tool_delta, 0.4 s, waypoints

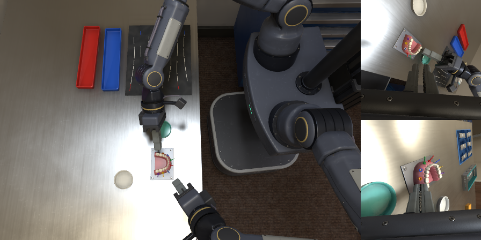R -72 822 166, 7 64 -76, -14 -75 -65, 2. L -5 701 35, -40 71 57, -41 -70 58, 8. Camera 860, 0 96 29, 100 0 0

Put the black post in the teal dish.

R498500497501500477498 L500500500500500500501
